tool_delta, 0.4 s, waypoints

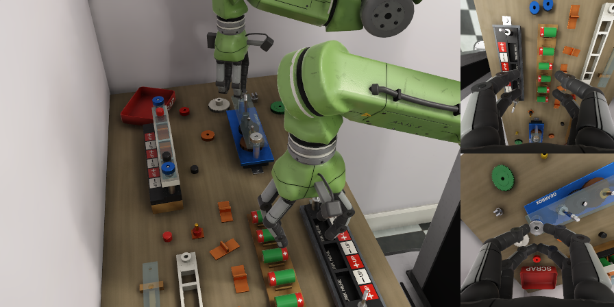R -11 589 899, 0 100 0, -23 0 -97, 18, tips 18 -17 146, 18 17 146, -18 6 143, -18 -6 143. L 91 533 441, 1 100 0, -98 1 -18, 56, tips 18 36 147, 18 -36 147, -18 -36 147, -18 36 147. Base. Camera 683, -2 66 75, 100 3 0

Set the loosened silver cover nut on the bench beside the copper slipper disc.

R499500479500500500485t500513496i500482493m500494497r500506497 L500500500500500500501t500501500i500499500m500499500r500501500 B500500500
